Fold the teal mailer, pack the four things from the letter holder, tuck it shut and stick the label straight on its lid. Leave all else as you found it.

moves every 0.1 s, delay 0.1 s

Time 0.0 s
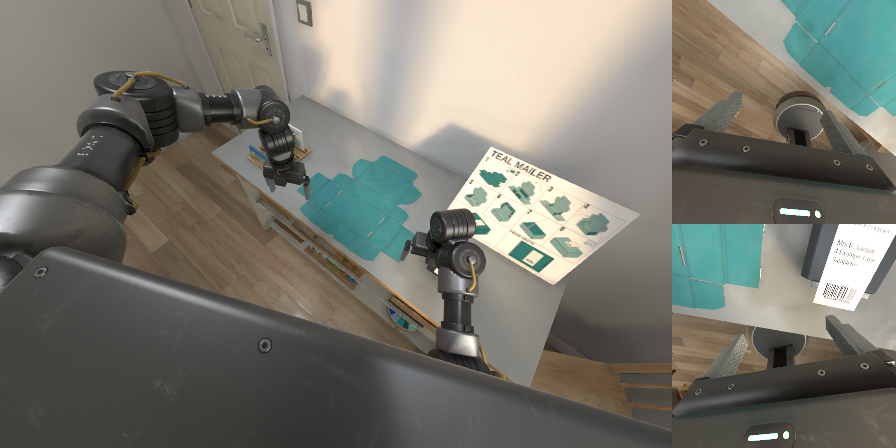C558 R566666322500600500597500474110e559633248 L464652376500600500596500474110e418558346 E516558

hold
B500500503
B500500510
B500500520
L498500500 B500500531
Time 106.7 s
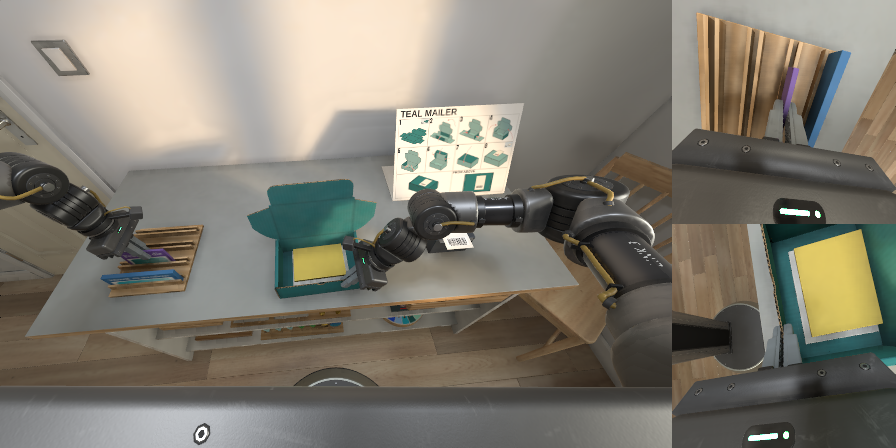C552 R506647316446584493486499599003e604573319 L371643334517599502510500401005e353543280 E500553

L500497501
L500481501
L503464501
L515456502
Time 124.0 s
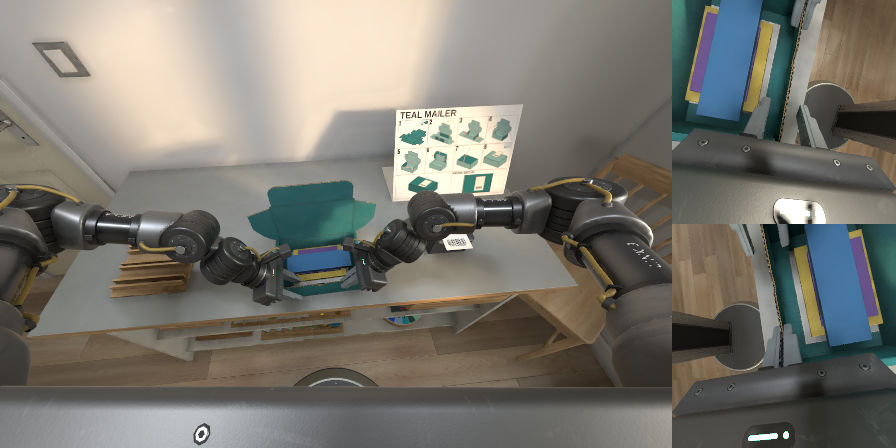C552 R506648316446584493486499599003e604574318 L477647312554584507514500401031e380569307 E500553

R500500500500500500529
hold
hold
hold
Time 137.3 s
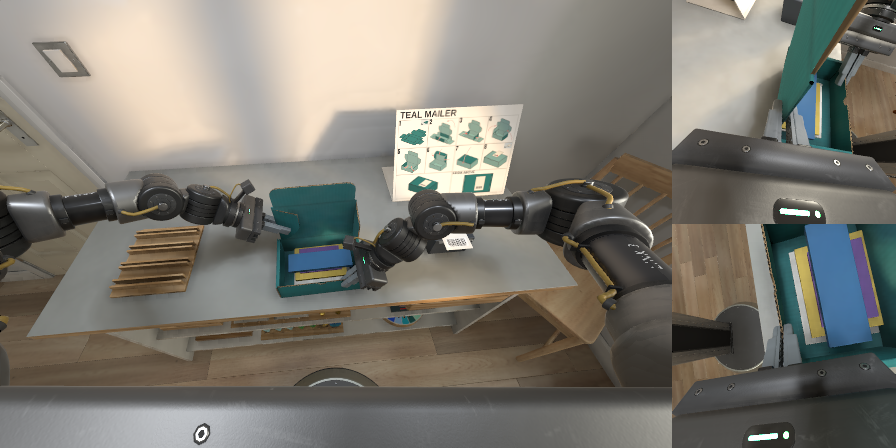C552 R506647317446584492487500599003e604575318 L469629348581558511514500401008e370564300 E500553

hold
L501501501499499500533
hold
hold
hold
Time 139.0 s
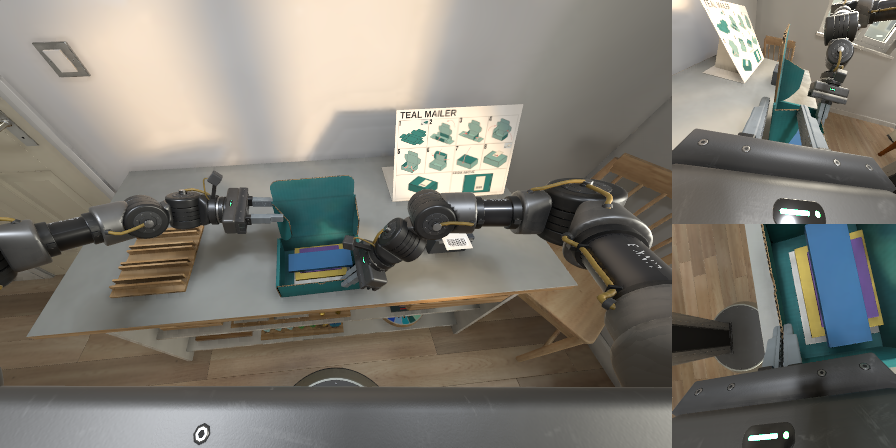C552 R506647317446584493487500599003e604575318 L468611349598516514515498401040e364572290 E500553

L497472502502500481500
L497472502502500481500
L497479501501500484500
L498489501
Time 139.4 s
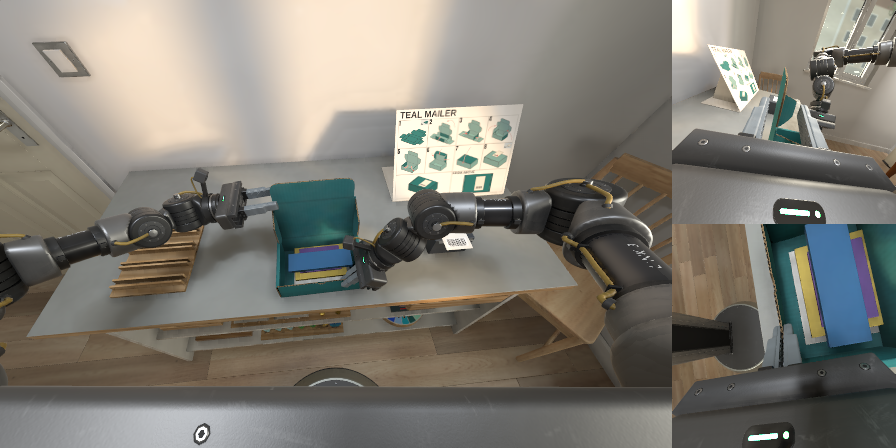C552 R506647317446584493487500599003e604575318 L466598350598488514514497401040e365578287 E500553

hold
hold
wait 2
L500501500500500500460
hold
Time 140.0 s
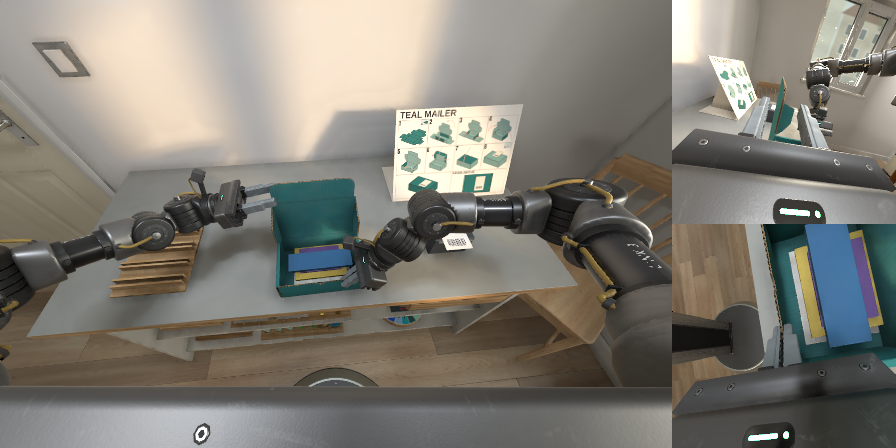C552 R506647317446584493487500599003e604575318 L466597350598483514514496401040e365581286 E500553

hold
L500500501
hold
hold
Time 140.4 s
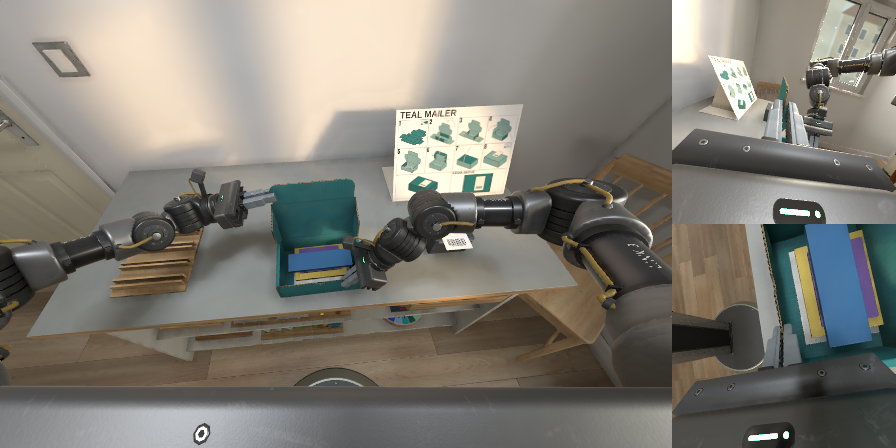C552 R506647317446584493487500599003e604575318 L466597350598483514514497401007e365581286 E500553

L501500501501499500500
L502500500508500500500
L503501498515501501500
L504501496520501502500
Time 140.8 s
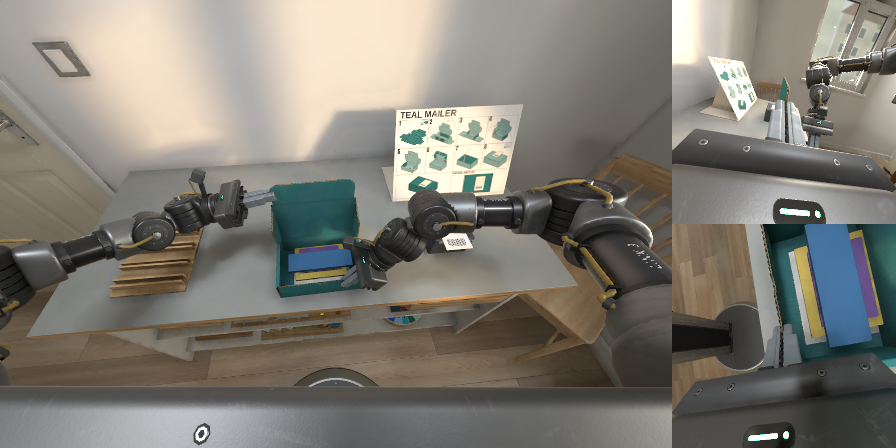C552 R506647317446584493487500599003e604575318 L466597350598483514514498401002e366581286 E500553

L504501495520500502500e502495506
L503502494520499502500e501494505
L503502493521499502500
L502503493521499502500
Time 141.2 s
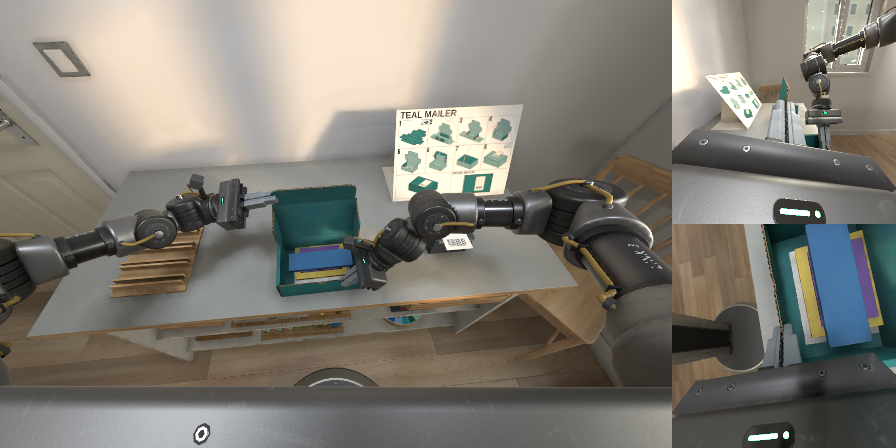C552 R507647317446584493487500599003e604575318 L467597348598483508512526404002e366579288 E500553

L502503494521499502500
L502504495521500502500
L502504495522500502500
L502505495522499502500
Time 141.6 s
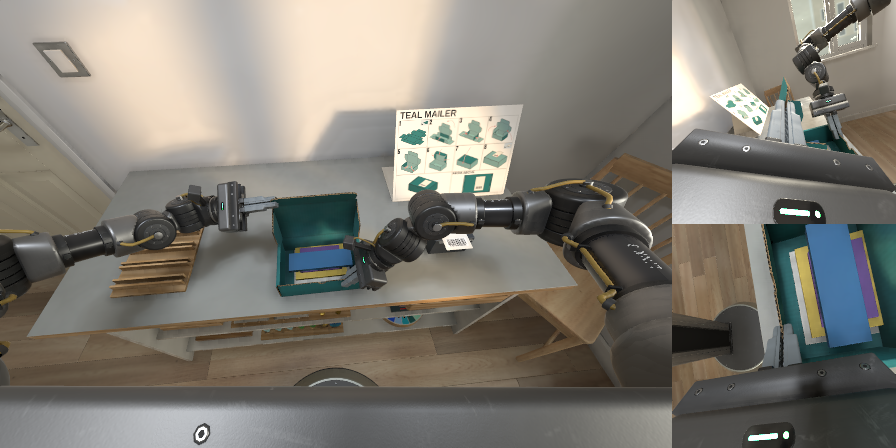C552 R506648317446584493487500599003e604575318 L467598345599485503511551415002e366577289 E500553

L502505495521499502500
L502505495521500502500
L502506495521500502500
L502506495521500502500
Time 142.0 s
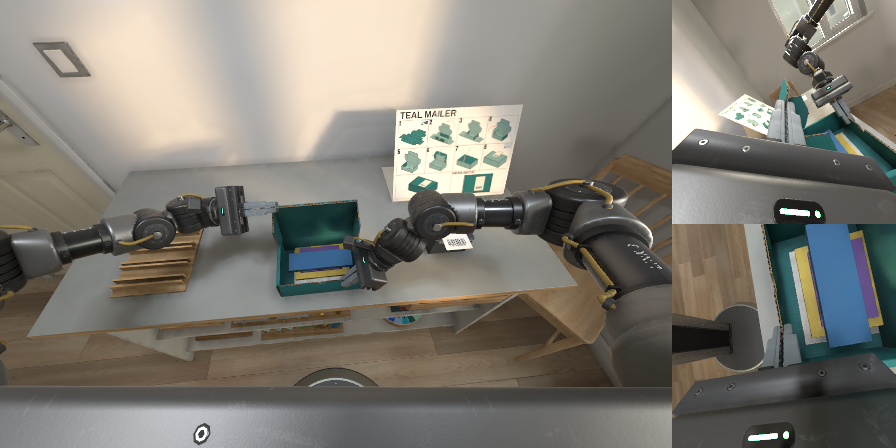C552 R506648317446584493487500599003e604575318 L467600342599488499509573432002e366575290 E500553

L502506496521500502500
L502507496521500502500
L502507497521500502500
L502507497521500502500e501492505
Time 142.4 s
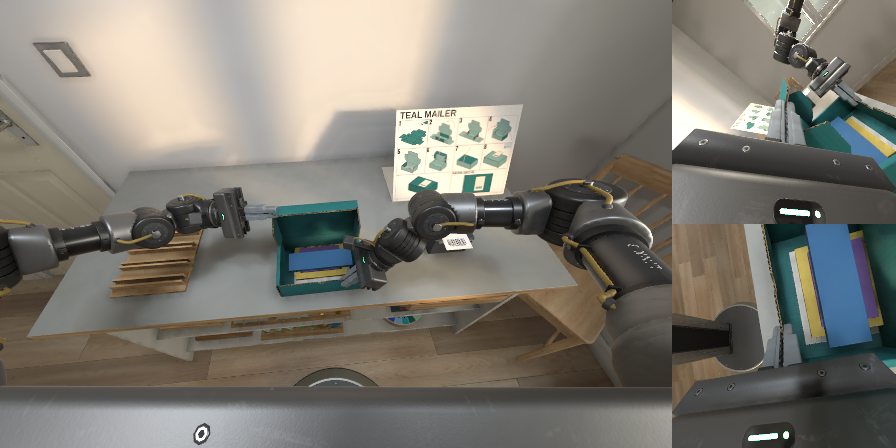C552 R506648317446584493487500599003e604575318 L468602340600492496506589455002e365573292 E500553

L502507497520500502500e501491506
L502507497520500502500
L502507498521500502500
L502507499521500502500
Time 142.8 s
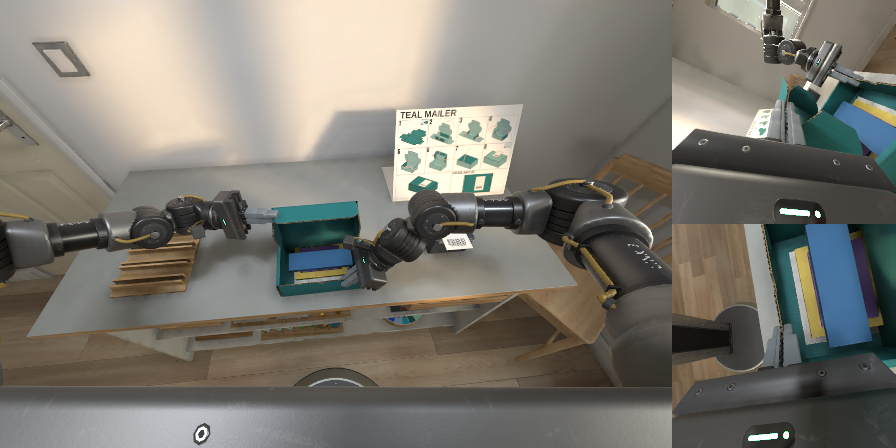C552 R506647317446584493487500599003e604575318 L468604339600496495503598480002e366569293 E500553

L502507499521500502500
L502507499520500502500
L502507500518500502500
L502503501505500501500
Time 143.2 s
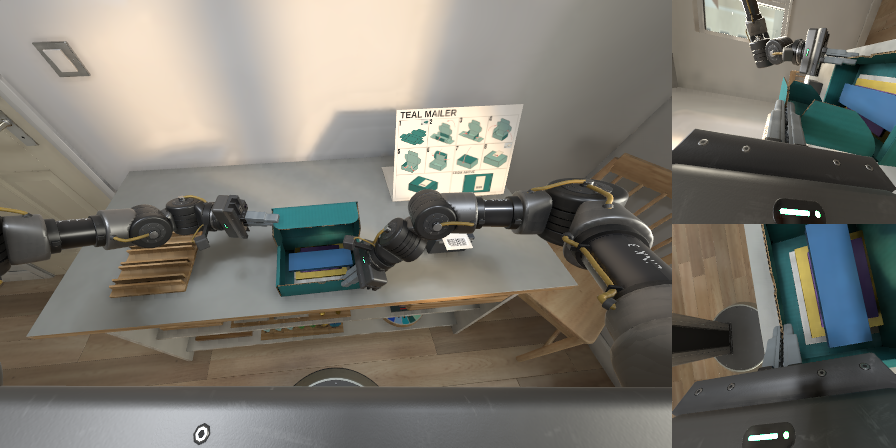C552 R506647317446584493487500599003e604575318 L468606338600500494500600504002e366567294 E500553

L502498501491500499500
L502495502481500498500
L502494502479500497500
L501494503479499497500
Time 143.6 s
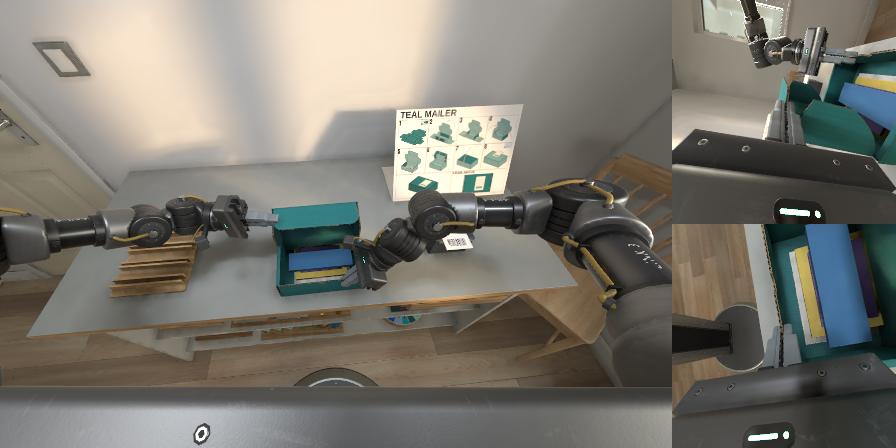C552 R507647317446584493487500599003e604575318 L468606338600501494499600506002e366567294 E500553

L501494503479499497500
L501494504479499497500
L501494504480499497500
L501496503486499498500
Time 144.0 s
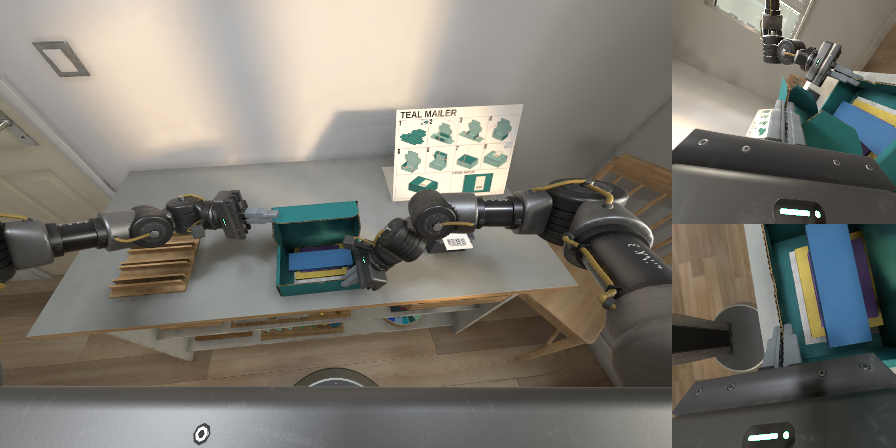C552 R506647317446584493487500599003e604575318 L468604339600496495503597477002e365570292 E500553

hold
hold
hold
R501504500500499499540 L501498503492499499524e501500501
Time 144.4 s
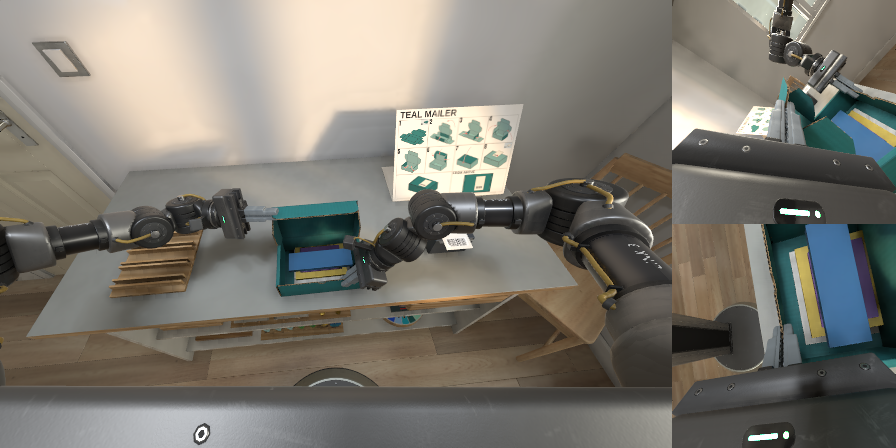C552 R506647317446584493487500599003e604575318 L468602339600493496505592462002e365572292 E500553

R501504500500499499540 L500496504484499498500
R500504500500499500540 L495495505481499497500
R500501500500499500530 L487496503483500497500
L471497499489500499500
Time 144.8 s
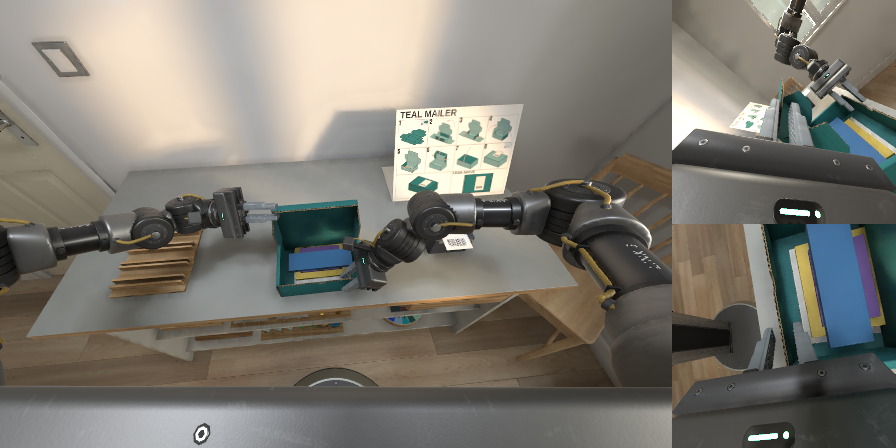C552 R506648317446584493487500599034e604575318 L467601340599490498507585447022e365573291 E500553

R501496500 L459500497496500500500
R506483500 L463508505504502503500
R511467501 L478517516510506505500
R512455504503500500500 L492524526514508508500
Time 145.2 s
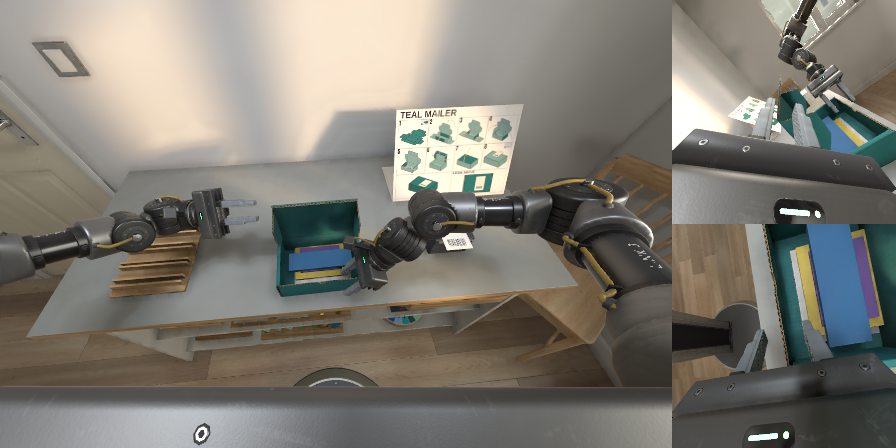C552 R507646317447584492486500599050e605573318 L454602341600490498506580440026e361571285 E500553

R508451507505500499500 L498528530515509509500
R502447508508501499500e500456509 L501528529516509510500
R497445508510501498500 L503528526516509510500
R496443508511501498500 L513529519516509510500
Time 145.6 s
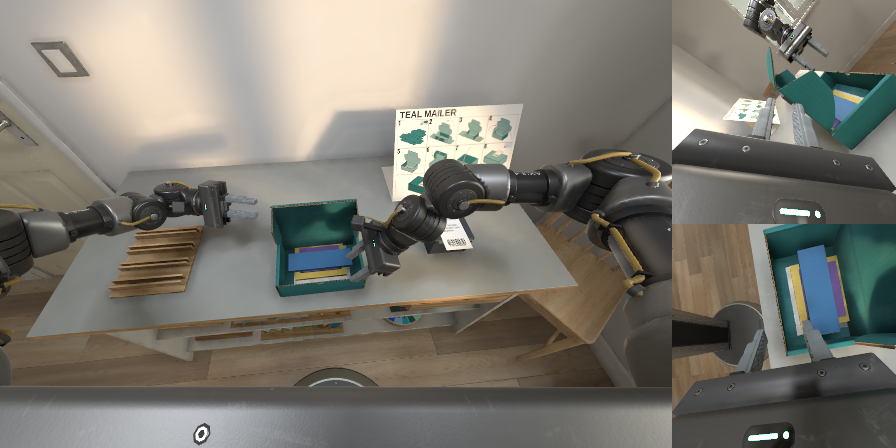C552 R510630319447585497487495599050e608560320 L451610350599501487493589455026e370570298 E500553

R496444509511501498500 L525529511516509510500
R496446511511501499500 L534529506516508510500
R494450513511501499500 L537529505516508510500
R486459520511501498500 L537530504516509510500
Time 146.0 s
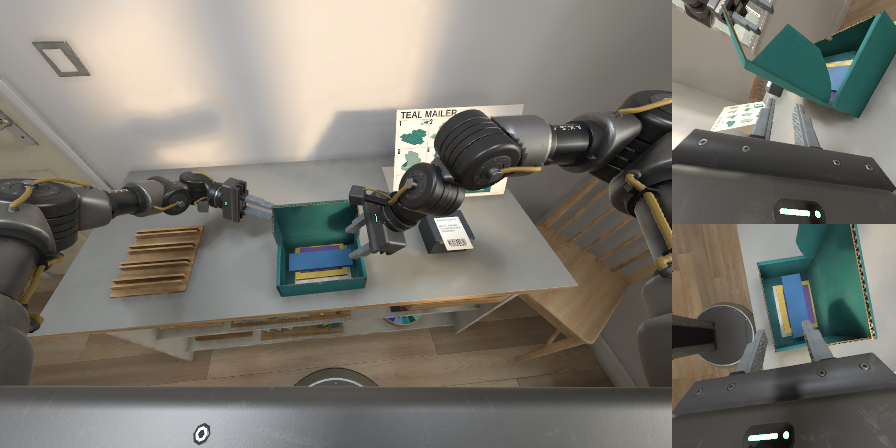C552 R509608323449585511488481597050e605540323 L458622357596518477477594477026e384568310 E500553

R477469527511501498500e472467506 L535530504516509510500
R468479535510501498500e465479509 L535530504515508510500
R464486540510501498500e462489510 L534531503514507509500
R462488543511501499500e460493509 L533532499510505506500
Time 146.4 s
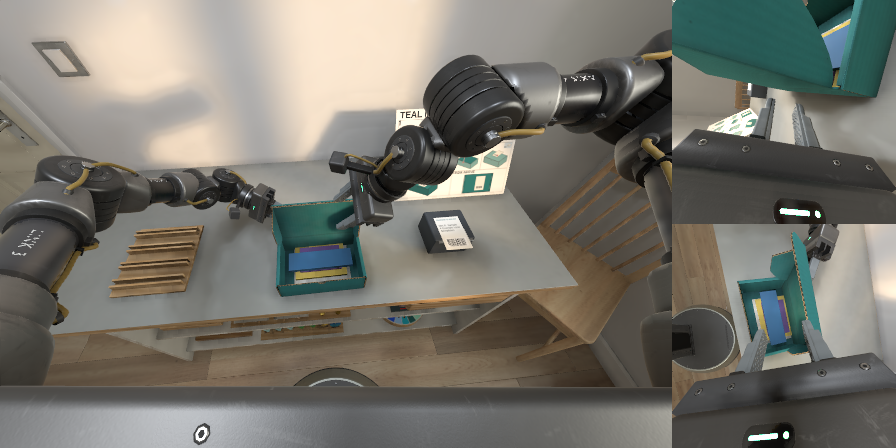C552 R501591333451583526489465593050e595527325 L474635359588538471461592504026e399566320 E500553

R465490540510501499500 L529533494506503504500
R477493526507501499500 L521526490
R489497511 L514517488
L507508491
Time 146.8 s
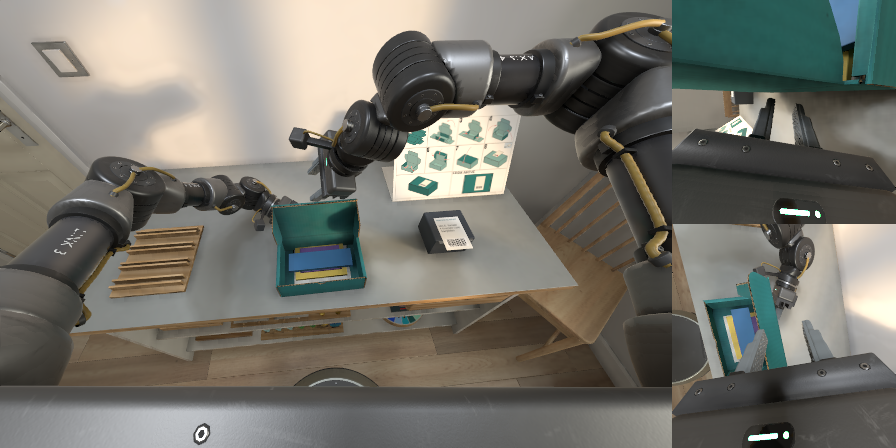C552 R488588348453581536489454588050e581525328 L485647357584546471456589515026e410571322 E500553

hold
hold
hold
hold
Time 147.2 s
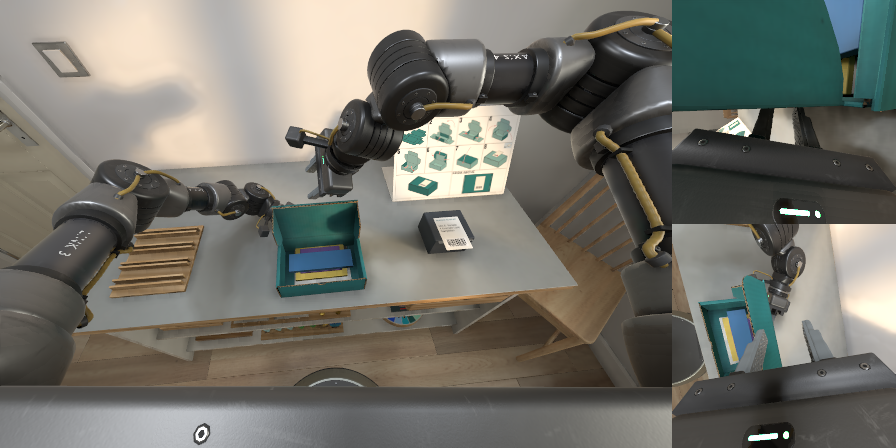C552 R487587348453580537489453588050e580525328 L487649355584546471456589515026e411571323 E500553

hold
hold
R501500499
hold
R500500499
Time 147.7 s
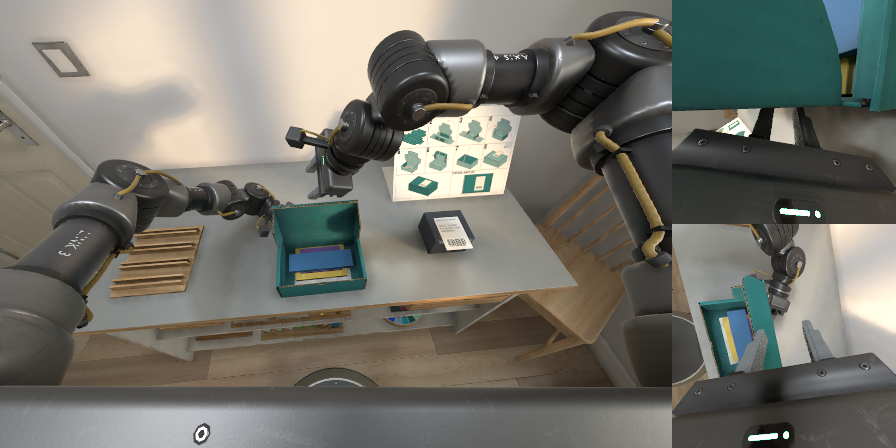C552 R487588348453580537489453588050e580525328 L487649355584546471456589515026e411571322 E500553

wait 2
R502517499500501500500 L501500500500501500500
R503532496 L502500499
R504535482500501501500 L503500499500501500500
R505526468 L503500498500501500500
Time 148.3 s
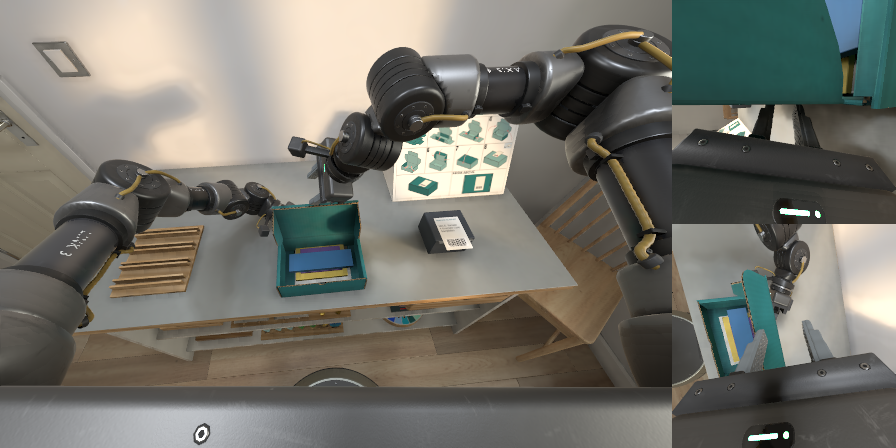C552 R488591348454580537490453588050e580530329 L487649355584546471456589515026e411572323 E500553

R505522462
R504523464
R503526468e486511503
R503529471
